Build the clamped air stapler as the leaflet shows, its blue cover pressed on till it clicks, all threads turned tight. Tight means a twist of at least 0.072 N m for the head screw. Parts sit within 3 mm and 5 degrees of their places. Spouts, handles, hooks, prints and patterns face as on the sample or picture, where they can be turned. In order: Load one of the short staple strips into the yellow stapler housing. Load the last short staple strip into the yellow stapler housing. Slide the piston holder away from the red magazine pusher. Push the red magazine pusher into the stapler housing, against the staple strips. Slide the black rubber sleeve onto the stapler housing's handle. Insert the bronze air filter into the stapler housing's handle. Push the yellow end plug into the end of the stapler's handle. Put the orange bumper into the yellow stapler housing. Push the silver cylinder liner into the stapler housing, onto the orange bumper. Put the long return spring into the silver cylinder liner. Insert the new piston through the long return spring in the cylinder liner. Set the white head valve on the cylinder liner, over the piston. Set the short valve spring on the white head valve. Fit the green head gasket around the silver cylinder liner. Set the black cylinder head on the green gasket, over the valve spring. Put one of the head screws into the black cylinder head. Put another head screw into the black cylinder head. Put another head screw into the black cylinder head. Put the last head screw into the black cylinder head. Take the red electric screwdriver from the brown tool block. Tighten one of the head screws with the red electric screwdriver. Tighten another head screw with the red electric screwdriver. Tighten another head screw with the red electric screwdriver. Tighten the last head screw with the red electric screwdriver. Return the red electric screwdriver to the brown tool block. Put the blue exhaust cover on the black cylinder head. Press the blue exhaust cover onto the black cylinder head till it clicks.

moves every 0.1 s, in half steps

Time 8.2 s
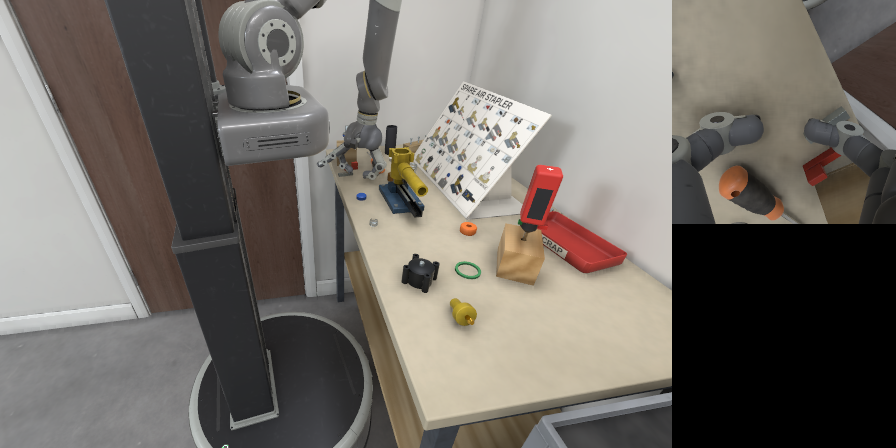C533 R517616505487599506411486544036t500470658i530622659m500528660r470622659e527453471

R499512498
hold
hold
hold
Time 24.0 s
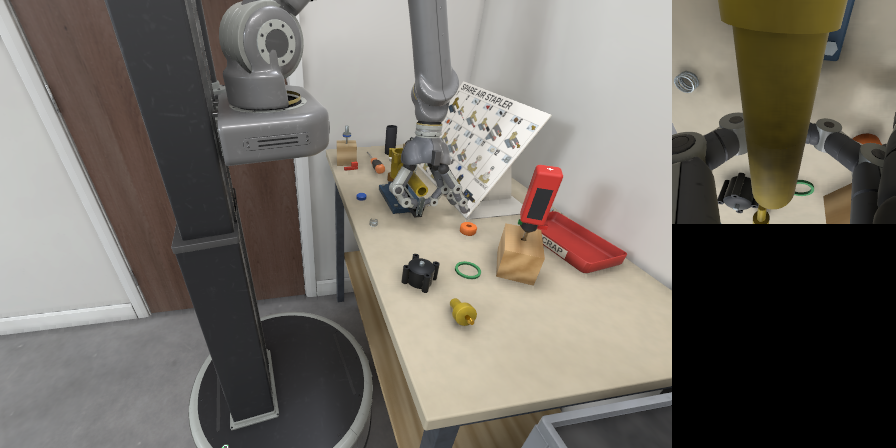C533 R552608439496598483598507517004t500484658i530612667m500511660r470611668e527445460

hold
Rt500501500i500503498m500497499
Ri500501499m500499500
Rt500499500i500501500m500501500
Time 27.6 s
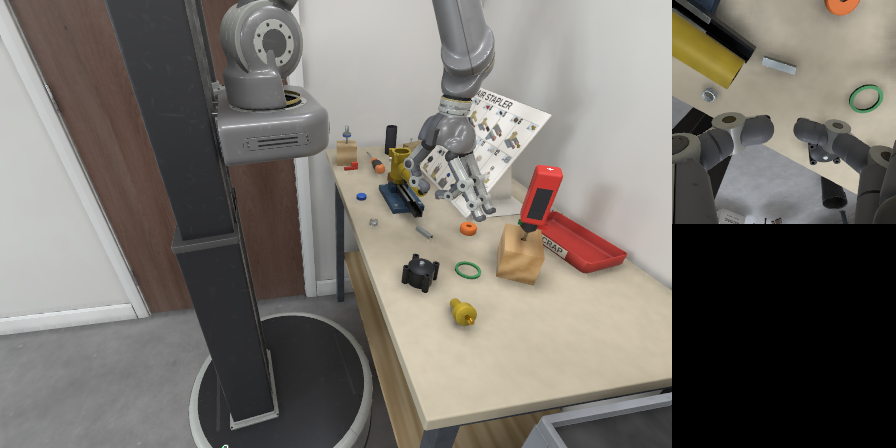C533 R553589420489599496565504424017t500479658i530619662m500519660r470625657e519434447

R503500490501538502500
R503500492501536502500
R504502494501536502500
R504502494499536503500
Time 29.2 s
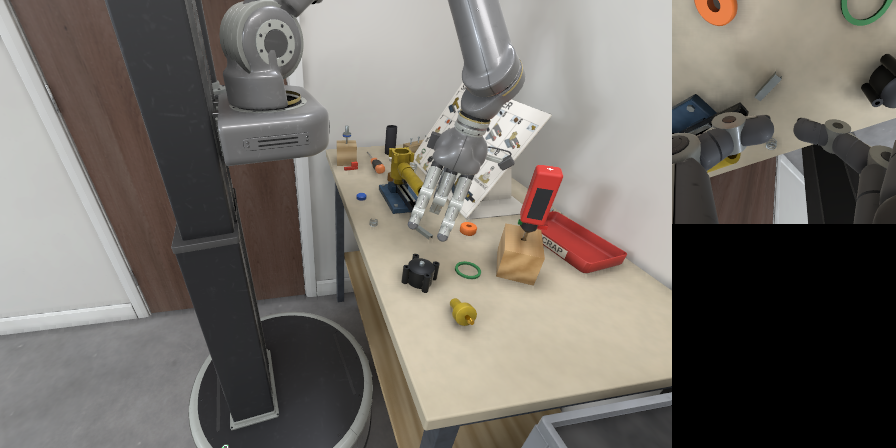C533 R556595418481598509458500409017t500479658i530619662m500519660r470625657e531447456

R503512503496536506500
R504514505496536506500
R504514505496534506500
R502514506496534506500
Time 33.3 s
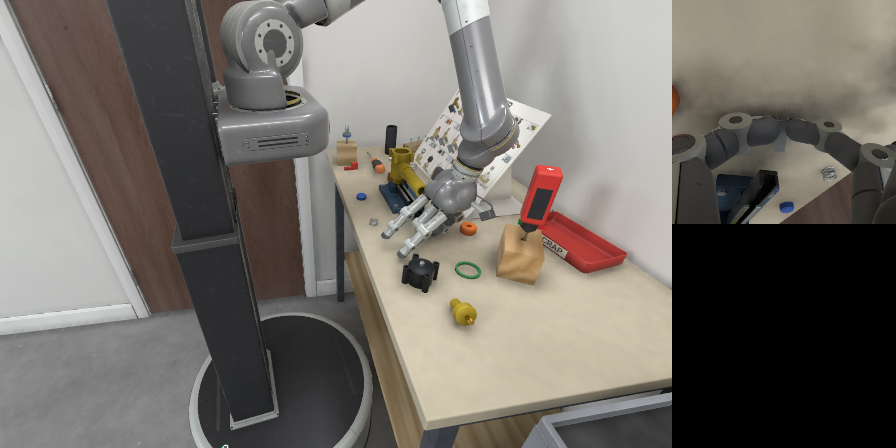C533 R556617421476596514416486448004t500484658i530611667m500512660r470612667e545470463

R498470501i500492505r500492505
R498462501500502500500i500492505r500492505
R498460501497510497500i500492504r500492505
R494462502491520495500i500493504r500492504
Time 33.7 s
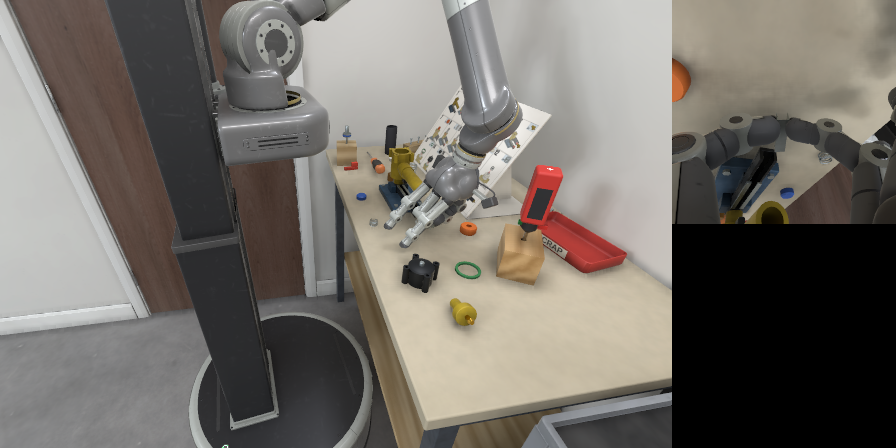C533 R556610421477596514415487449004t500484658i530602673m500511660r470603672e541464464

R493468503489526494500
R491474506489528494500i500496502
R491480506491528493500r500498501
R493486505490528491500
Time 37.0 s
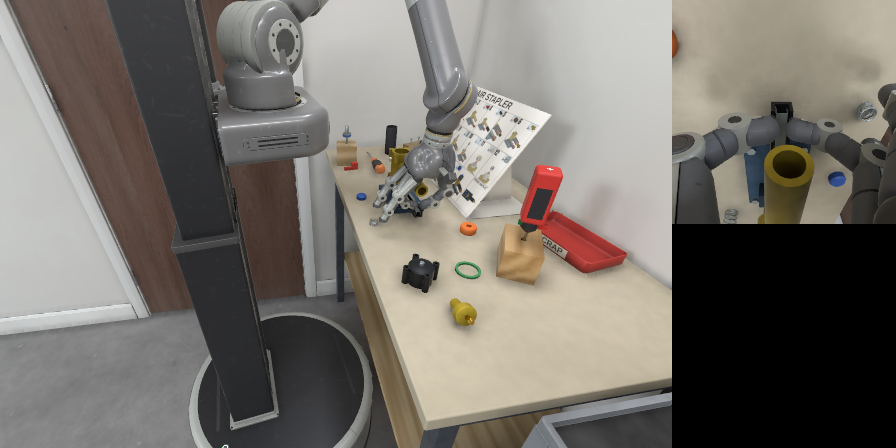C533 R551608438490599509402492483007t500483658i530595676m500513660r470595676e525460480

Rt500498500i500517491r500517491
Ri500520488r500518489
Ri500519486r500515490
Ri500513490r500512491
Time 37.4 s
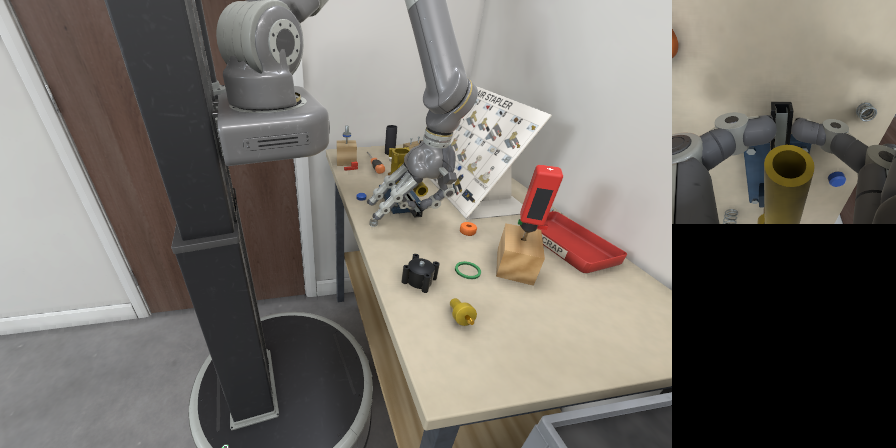C533 R551608438490599509402492483013t500481658i530614665m500517660r470613666e525460480

Ri500510492r500511491
hold
Rr500505496
hold
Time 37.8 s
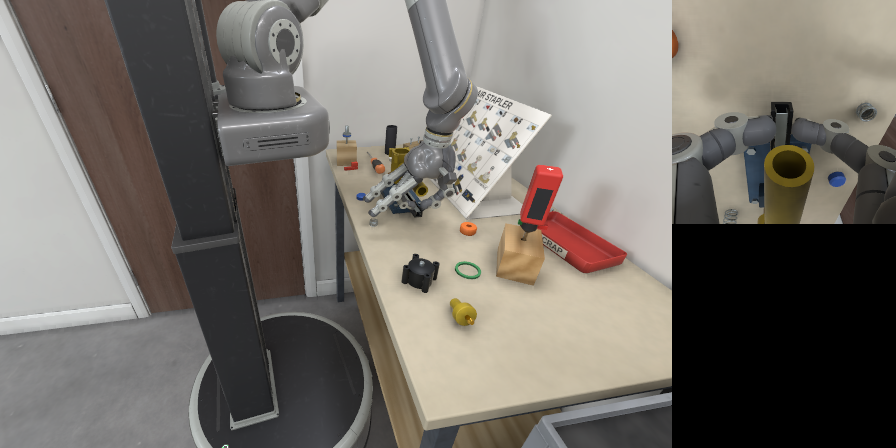C533 R551608438490599509402492483013t500481658i530624658m500517660r470623658e525460480

R501496493i500501499
R503488481
R505480470
R506474461
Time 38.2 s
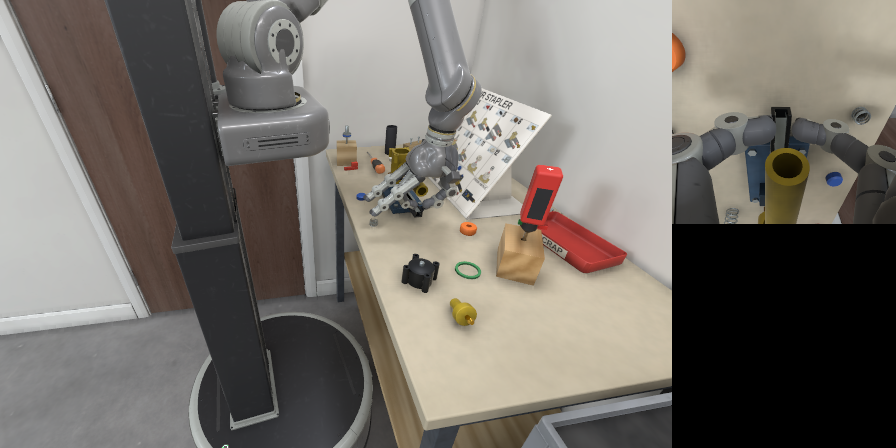C533 R552605434490599509402492483013t500481658i530625657m500517660r470625657e526458478

R507460458t500492500m500508500e498478479
R510436461
R528428474500498500500
R559438492500494500500t500496500
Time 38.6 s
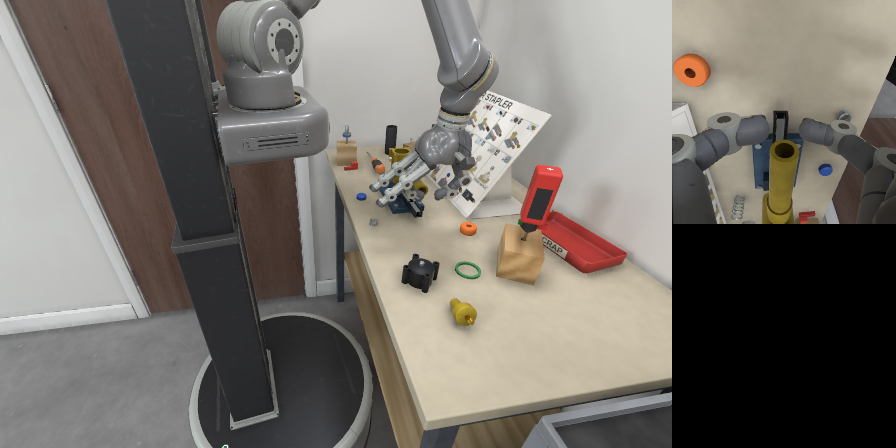C533 R555593426490599509402492482027t500474658i530625657m500524660r470625657e523451473

R586454505501492502500
R598468513501494502500
R600482514501494502500
R600492514503494501500
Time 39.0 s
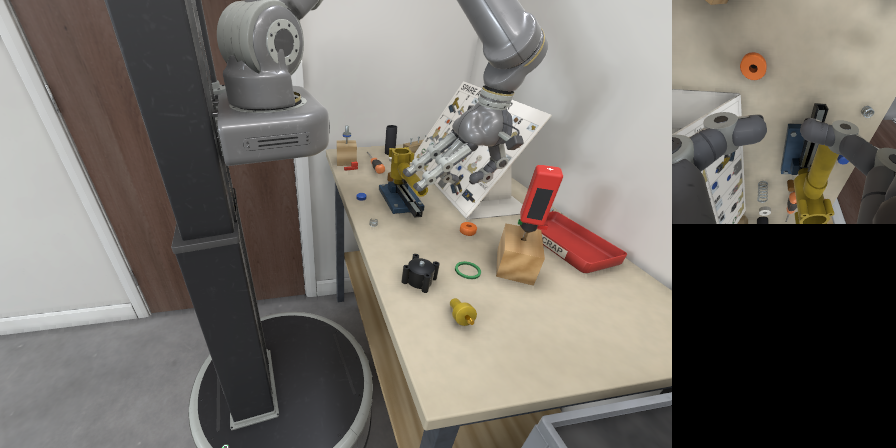C533 R575585428489599509403491477029t500472658i530625657m500525661r470625657e526453472

R600504514506494500500
R600514512508496499500
R597522511508496499500
R597530511508496499500
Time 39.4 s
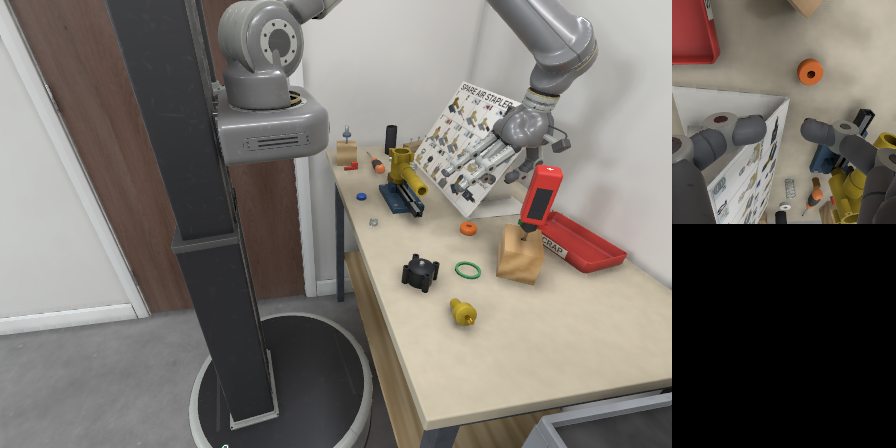C533 R597588431487598513404491473030t500472658i530625657m500525661r470625657e538464468

R596536513508496499500
R592538519510496498500
R584538522510496498500
R573534521507496497500
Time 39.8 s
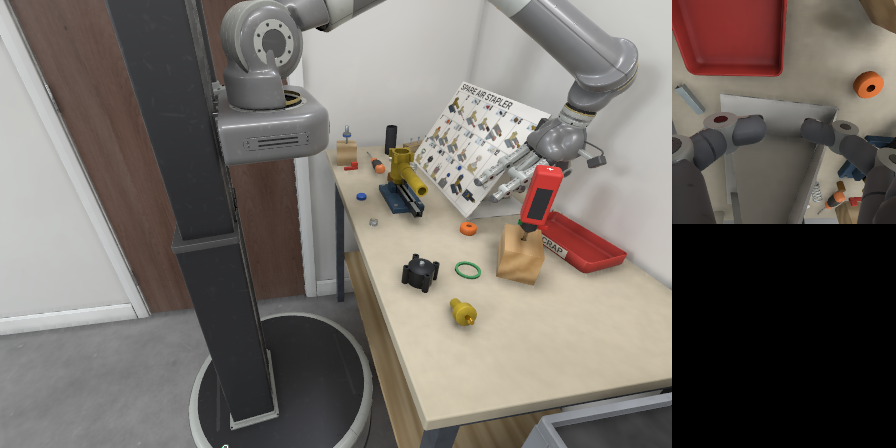C533 R617595435485597518405491469030t500472658i530625657m500525661r470625657e550478460

R557528518506496498500
R540520514
R523512510503500497500
hold
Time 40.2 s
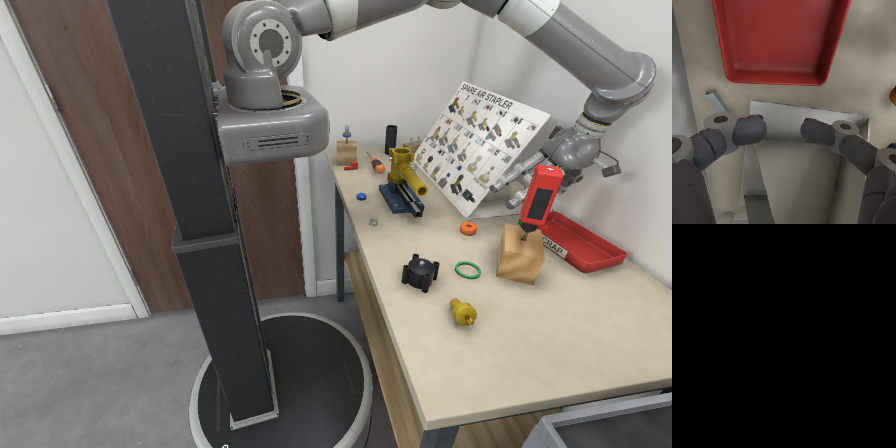C533 R626600438485597520406492467030t500472658i530625657m500525661r470625657e555487456

hold
hold
R500500500
R501510502
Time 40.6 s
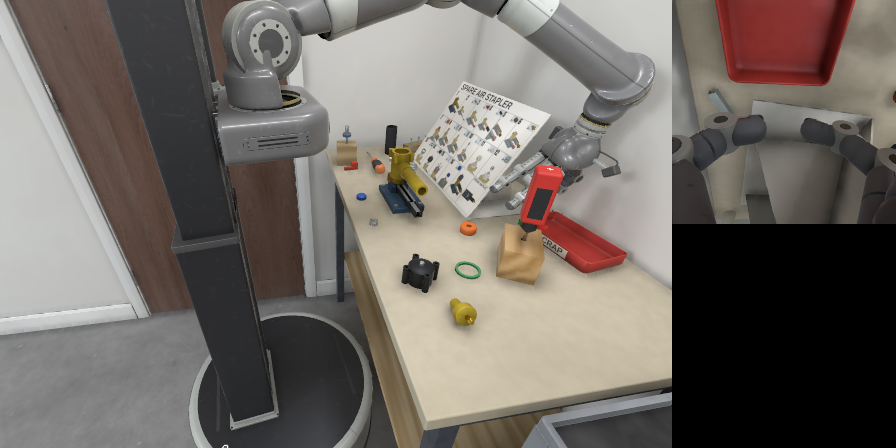C533 R626600438486597521406493468030t500472658i530625657m500525661r470625657e555487456

R500526504
R497542508
R496552510
R497552510
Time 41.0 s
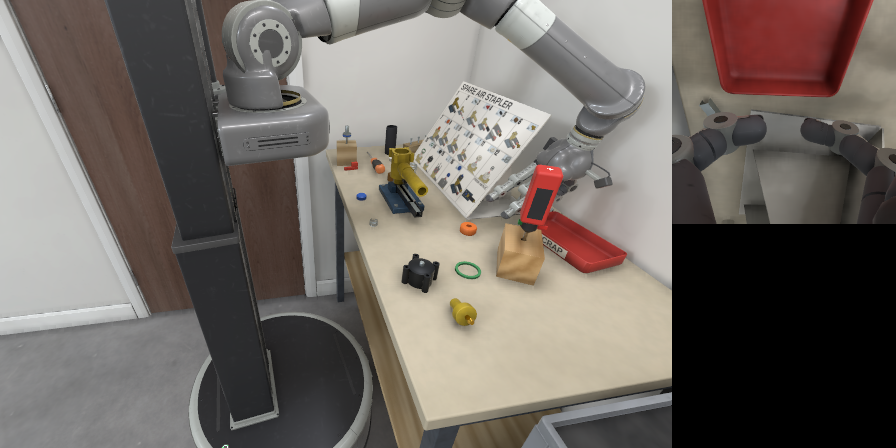C533 R626609440486597521406493468030t500472658i530625657m500525661r470625657e556492457

R500542504
R501528493
R505514481
R507504474
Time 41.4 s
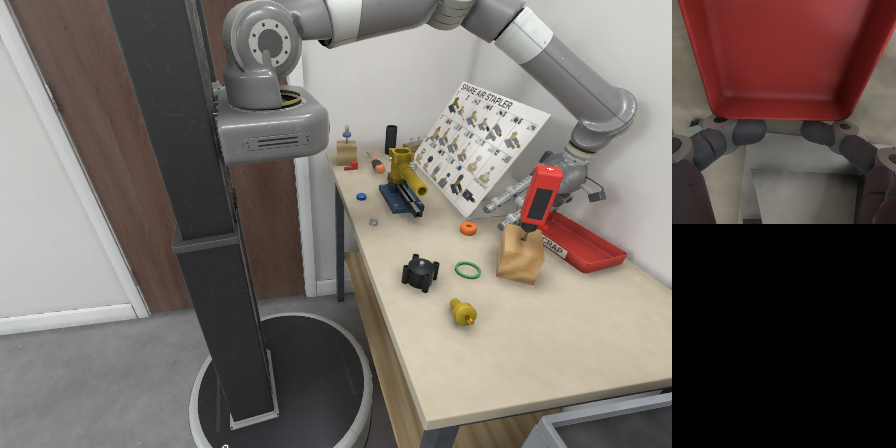C533 R626615439486597521406493467030t500472658i530625657m500525661r470625657e558497455

R508500471
R508500471
R509500473
R506496478
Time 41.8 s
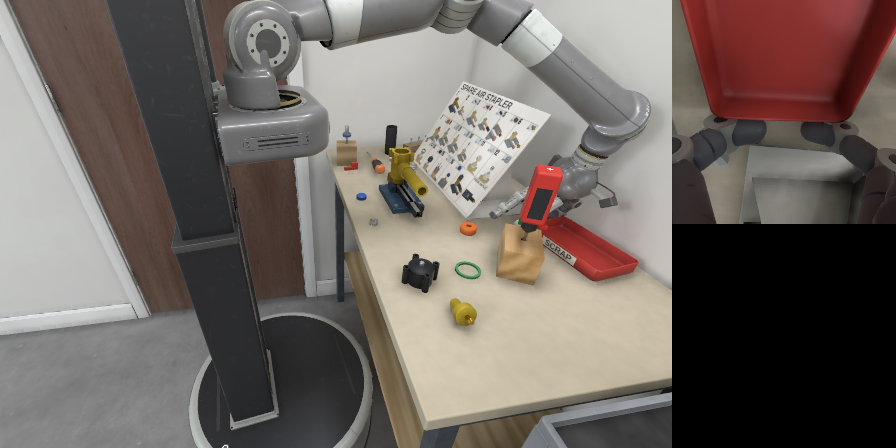C533 R628615433486597521406493468030t500472658i530625657m500525661r470625657e560498451

R503488490
R500474500
R499460503
R500454500
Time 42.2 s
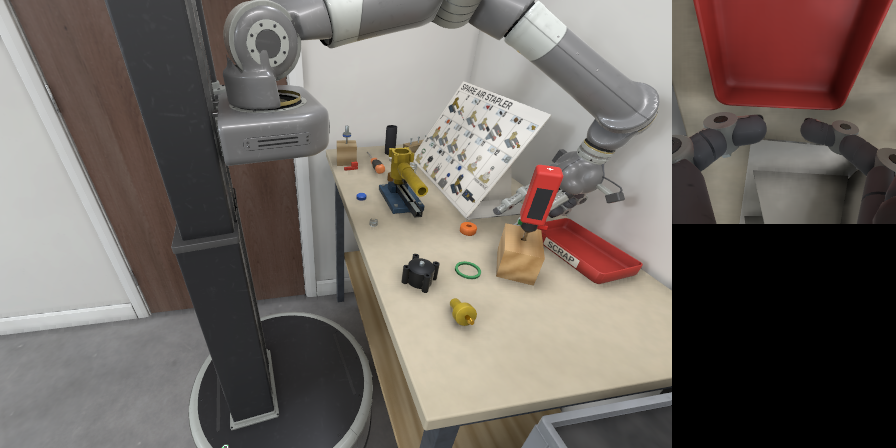C533 R629610431486597521406494468030t500472658i530625657m500525661r470625657e559494451

R500460500e494480507
R500474500e496490506
R499490503
hold
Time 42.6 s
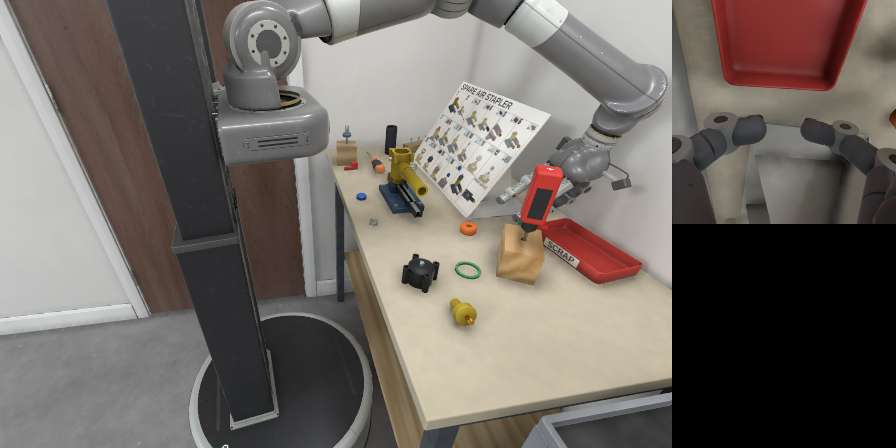C533 R629604432486597521406494468030t500472658i530625657m500525661r470625657e558491452

hold
R500492500501492497500t500497500m500503500
R501484502502486495500t500491501m500509500
R501474504504478494500t500491500
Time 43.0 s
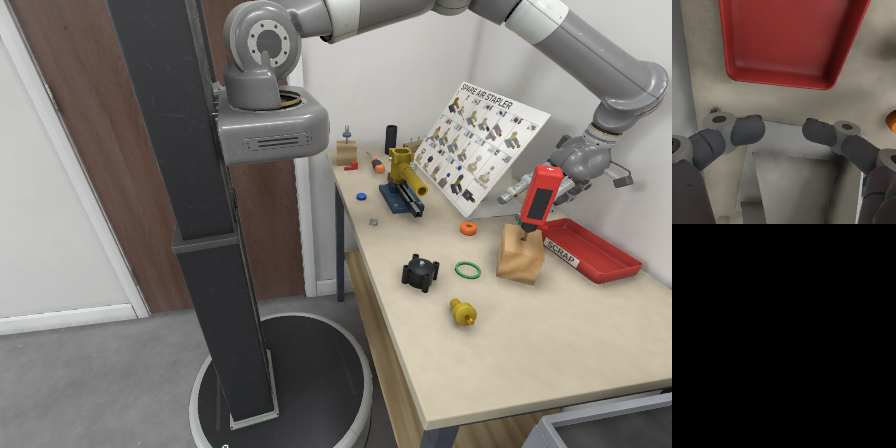C533 R629602432487597521407496463035t500470658i530625657m500528661r470625657e557489452

R502468506505472491500
R503466503504468490500
R501466502504466490500
R500470500506464489500
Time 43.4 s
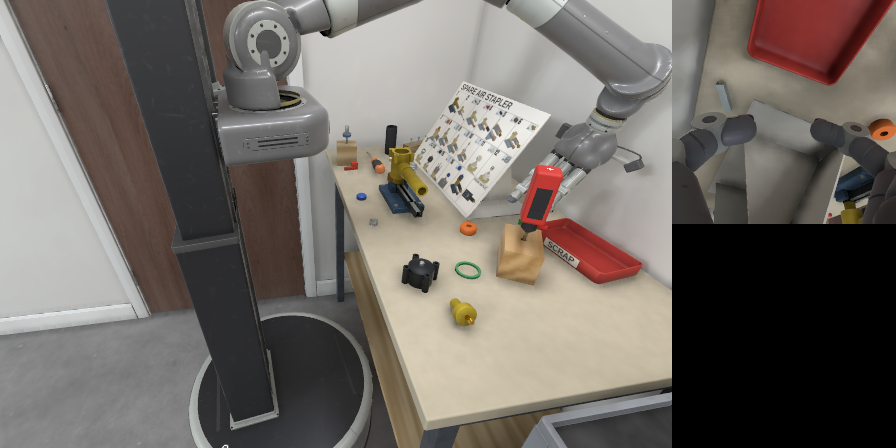C533 R629595433489597521419504442047t500463658i530625657m500534661r470625657e556482451

R499472498506464487500
R499474496506466487500
R498476494504466488500
R496478491504466488500
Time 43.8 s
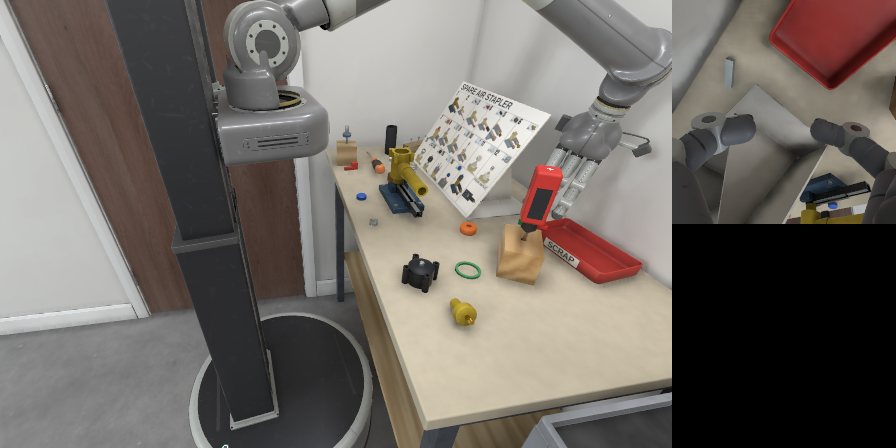C533 R629590432493597523439514422048t500463658i530625657m500534661r470625657e553475448

R498478490506466487500
R497480488504466488500
R496482489504466488500
R496482489504464488500
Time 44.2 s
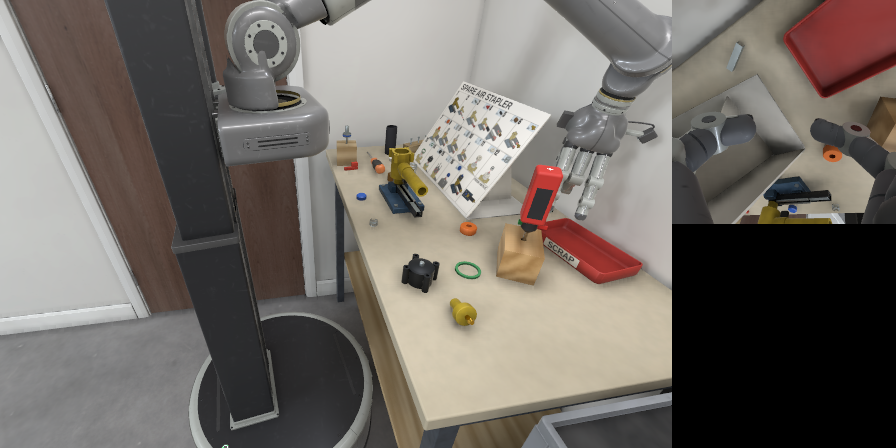C533 R628585429496597524463521410048t500463658i530625657m500534661r470625657e551468444

R495482487504464488500
R495482487504466488500
R495482487504466488500
R493484488502466488500
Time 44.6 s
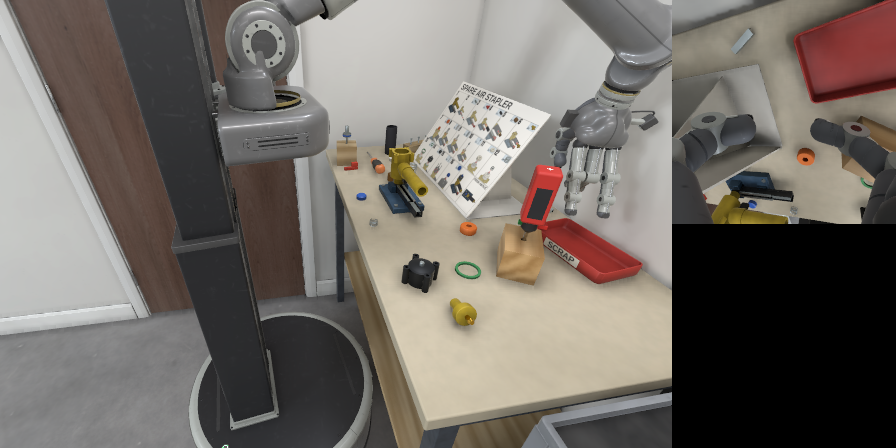C533 R627582427498596526488526404048t500463658i530625657m500534661r470625657e549463439

R493484488502466488500
R492484490502466488500
R492482490501466487500
R491484493501464487500
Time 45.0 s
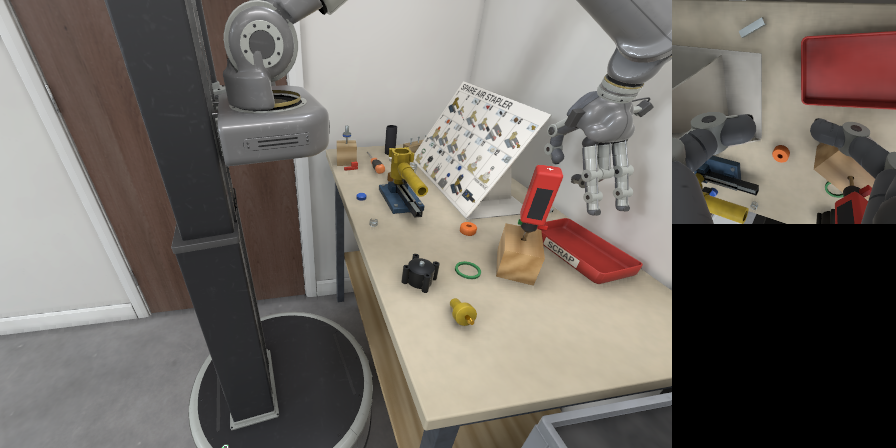C533 R626578425501596527520527406048t500463658i530625657m500534661r470625657e547458434

R491484495499464487500
R490486496499466487500
R490484497499466487500
R490484496499466487500
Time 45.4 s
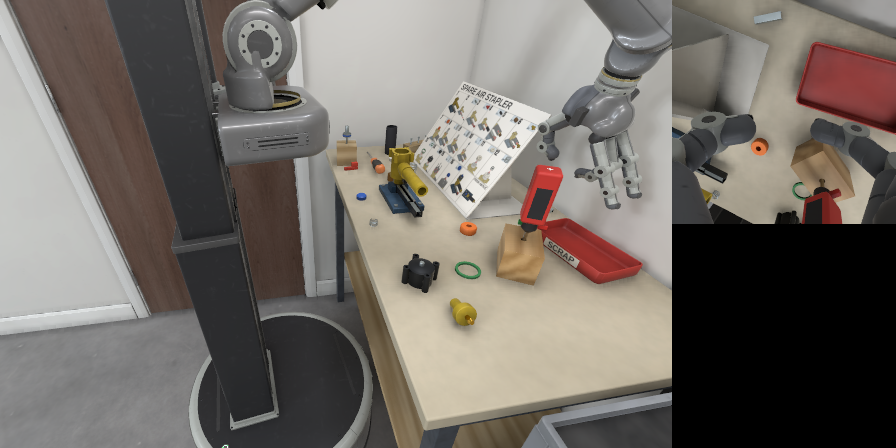C533 R624574423503596527547523415048t500463658i530625657m500534661r470625657e544453431

R488484498499466487500
R489484500499466487500e486482493
R489484500499464487500
R491484499497464488500
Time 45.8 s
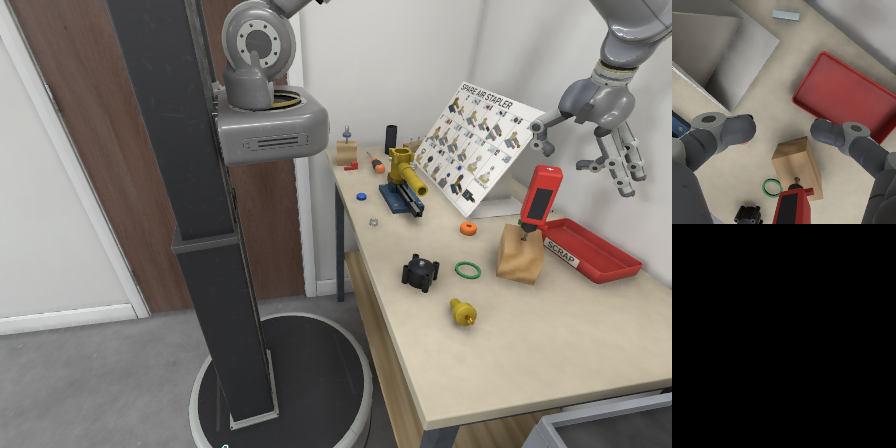C533 R622571423505596528568517428048t500463658i530625657m500534661r470625657e540449428

R491484499497466488500
R490484502499466487500
R490484502497466486500
R490486502497466486500
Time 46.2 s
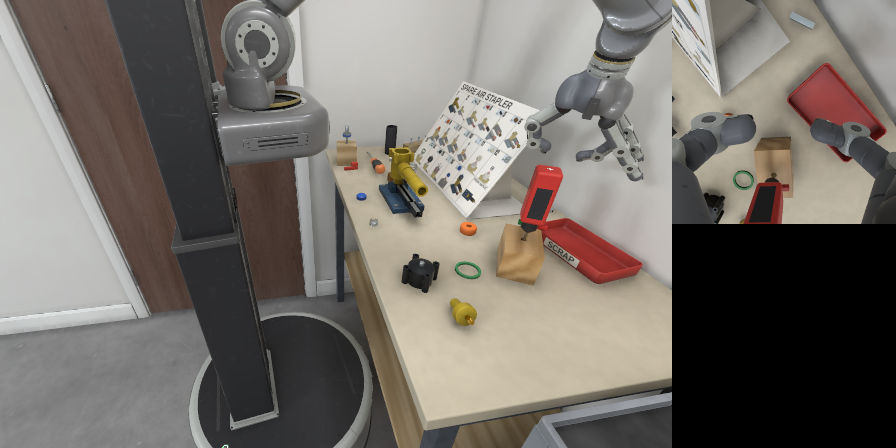C533 R619567423508596528588507452048t500463658i530625657m500534661r470625657e536444425

R493484503497466488500
R493484503497466488500
R494484502497466488500
R494486502496464489500
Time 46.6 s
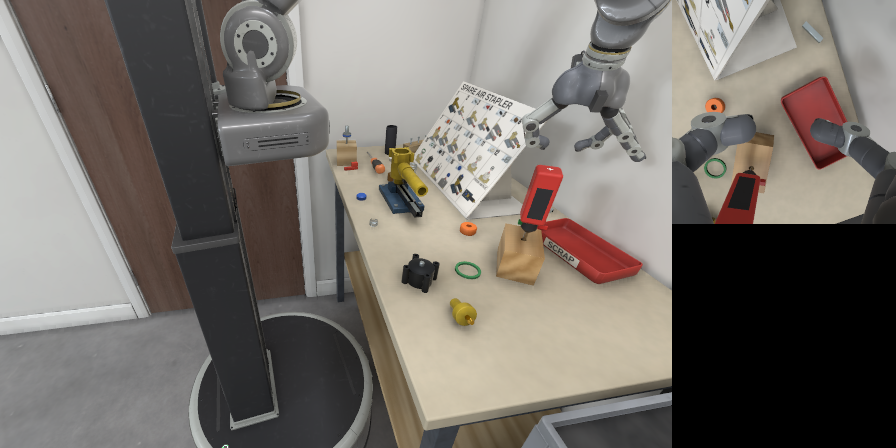C533 R618564424510595528596498474048t500463658i530625657m500534661r470625657e533441423

R494484502495464487500
R495484504497466486500
R497484503497466488500
R499486503496466489500
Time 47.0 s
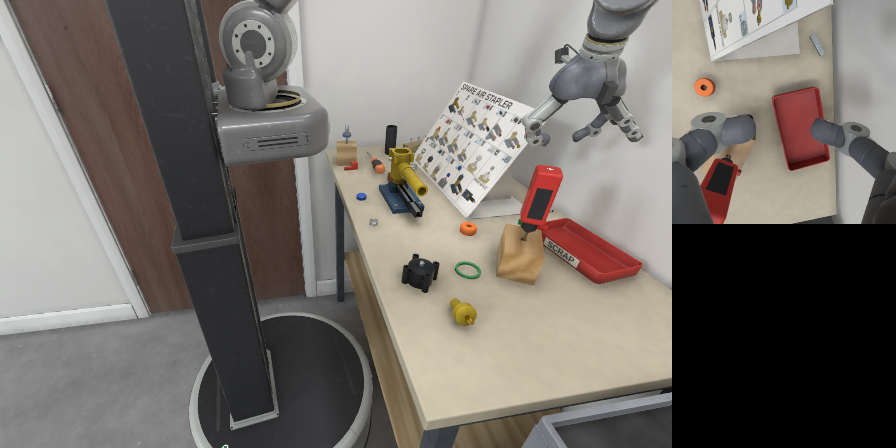C533 R617561425512595528599487505048t500463658i530625657m500534661r470625657e529438420

R500488504496468489500
R499492503497480493500
hold
hold
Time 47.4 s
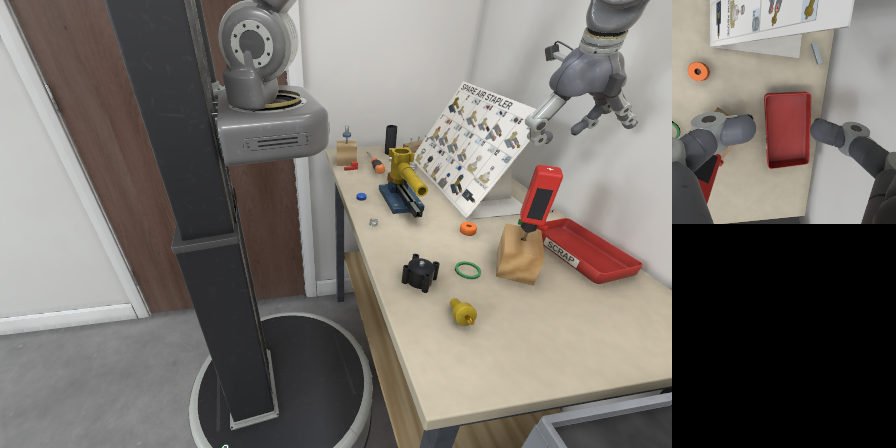C533 R617559425513595528596481520048t500463658i530625657m500534661r470625657e528437419

hold
R501492504498486494500
R502486506496470489500
R504484505496464489500
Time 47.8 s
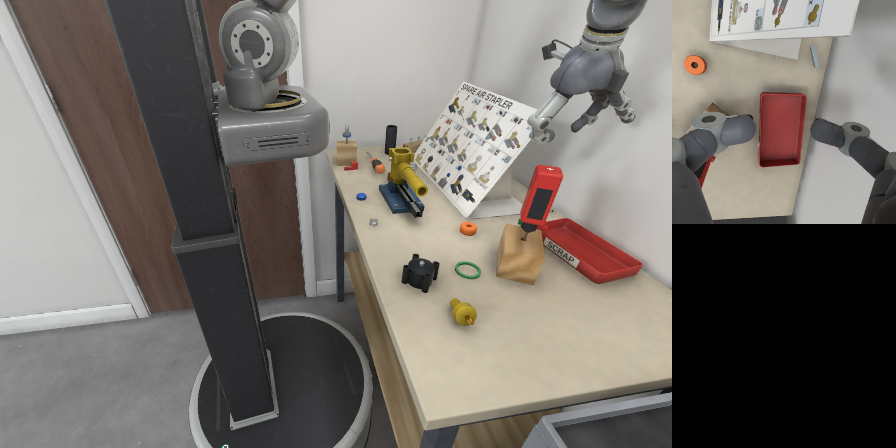C533 R617557426514595528592478531048t500463658i530625657m500534661r470625657e527436419

R506486504494464490500
R509486507493466488500
R509486507495466487500
R511484506496466489500
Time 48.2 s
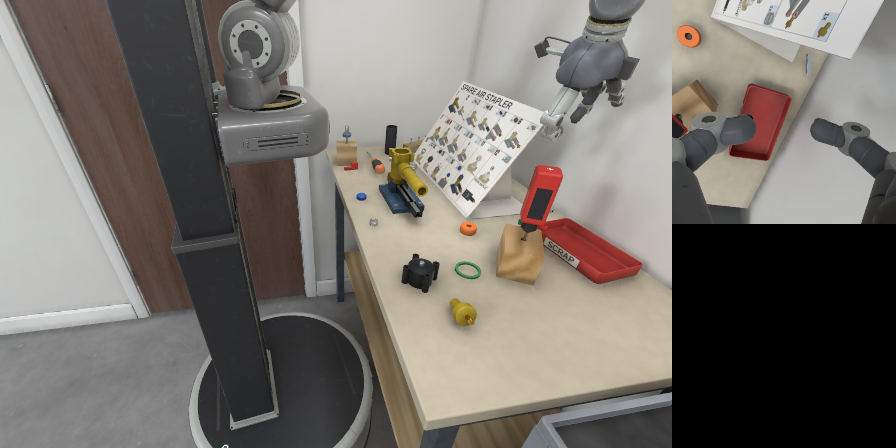C533 R619554427515595527578472556048t500463658i530625657m500534661r470625657e526436417

R516484507494464490500
R519486510494464490500
R521486509494466490500
R523486508494466490500
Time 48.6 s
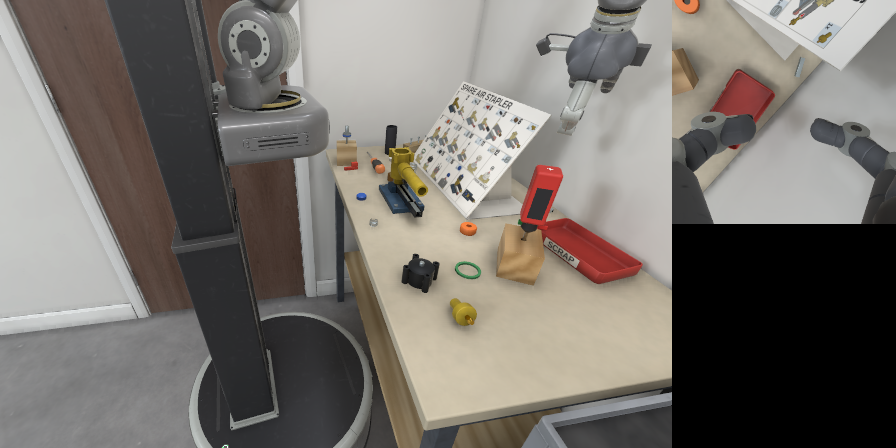C533 R623551429515595527558469576048t500463658i530625657m500534661r470625657e527436416

R525488509494464490500
R528488510494464490500
R530486510494466490500
R530488510494466491500
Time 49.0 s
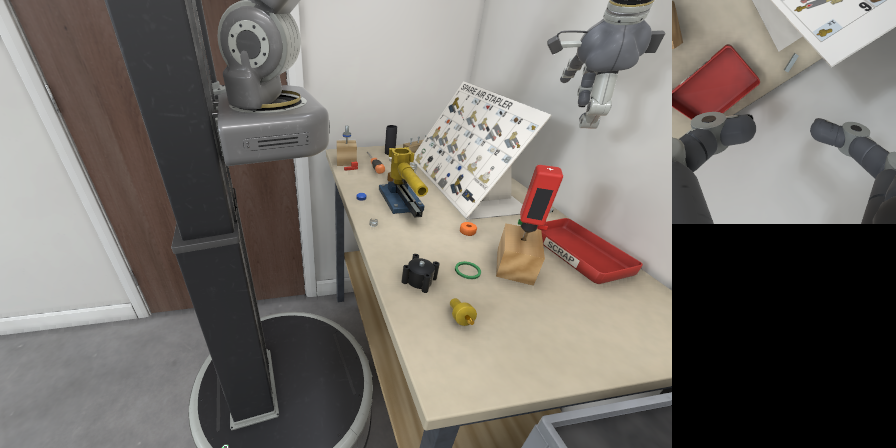C533 R628548431515595526535470589048t500463658i530625657m500534661r470625657e529439415

R532490509494464491500
R532492509494464490500
R530492510494466490500
R528494510494466490500
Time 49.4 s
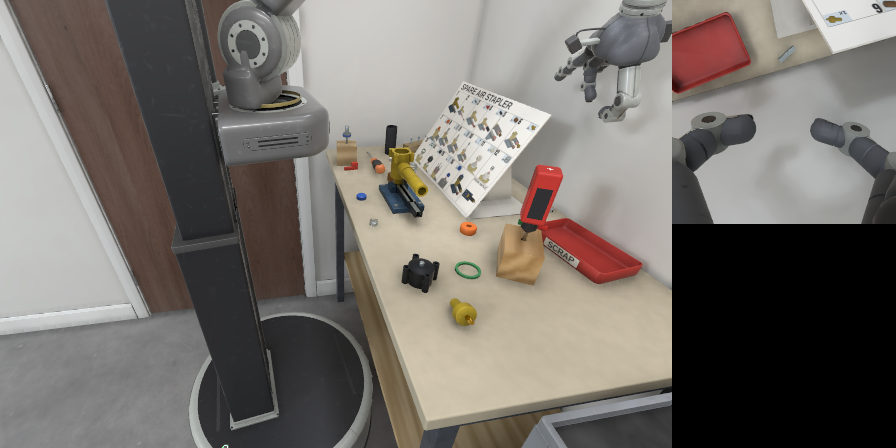C533 R635546433515595526508473596048t500463658i530625657m500534661r470625657e534443414

R528496510494464491500
R525500507494466491500
R522504506494468491500
R516514507495476493500
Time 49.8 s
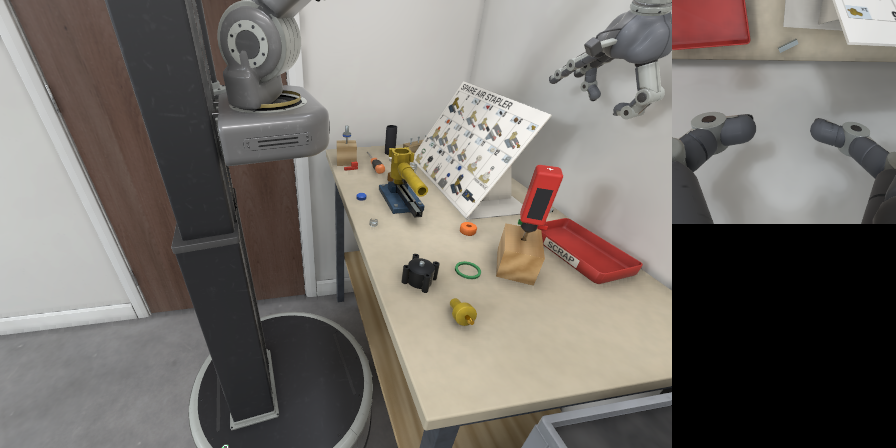C533 R641546435514596525477478595048t500463658i530625657m500534661r470625657e538447413

R511526506497486497500
R509540505498496501500
R507548506499504503500
R505552507500508504500
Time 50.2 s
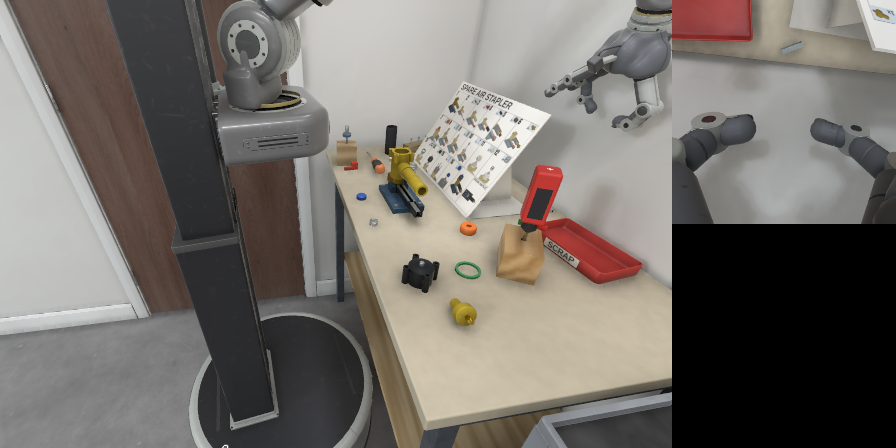C533 R643554436513596524472480594048t500463658i530625657m500534661r470625657e542452413

R506552509500508504500
R505552507500506504500e520524513
R502552506499506503500
R500554506499504503500
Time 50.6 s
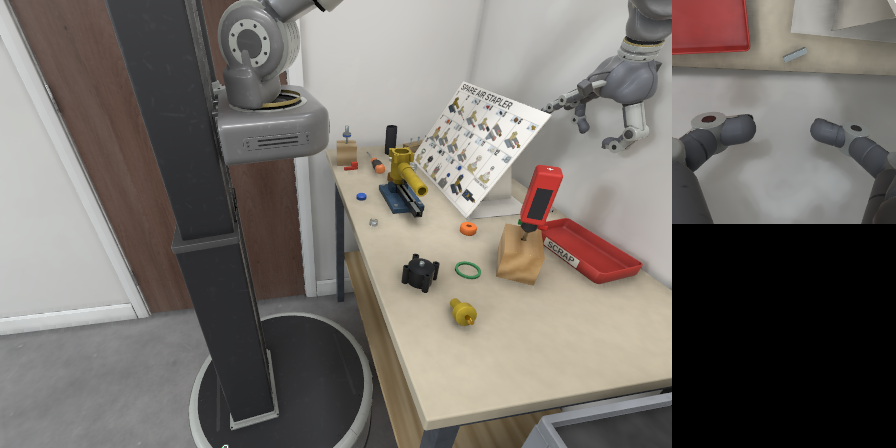C533 R644564437511597523477479595048t500463658i530625657m500534661r470625657e547457415

R498554505499504503500
R498552505499504503500
R497552508499502503500
R497552508498502501500
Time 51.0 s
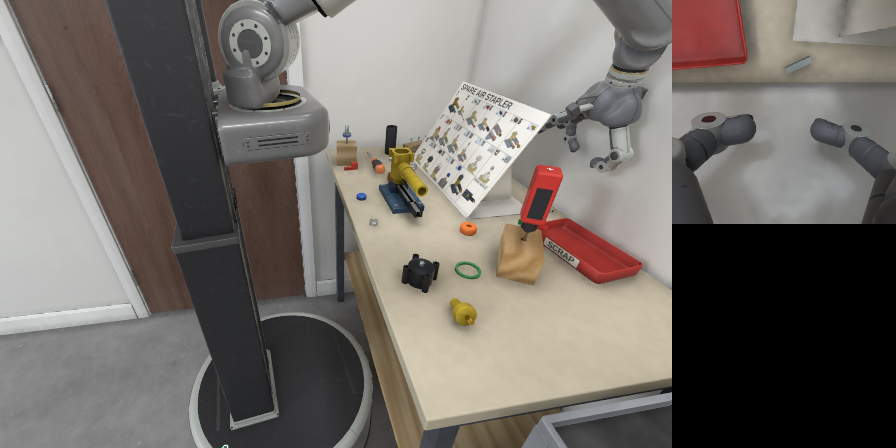C533 R644577439509597522480480596048t500463658i530625657m500534661r470625657e551463416

R495552509496502501500
R495550509497500503500
R496552510499500503500
R498552512498500501500
